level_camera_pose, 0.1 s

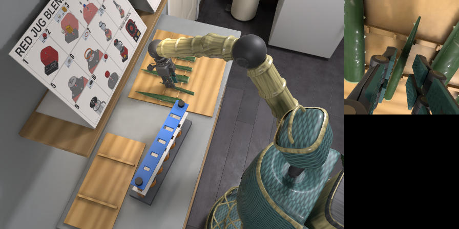R -10 1306 979, 26 96 -9, 32 0 95, 26. Base. Camera 2223, 0 86 52, 100 0 0
R498826495526596491532500595026 B500500500

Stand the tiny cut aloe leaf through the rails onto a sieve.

R498830495526596491532500595026
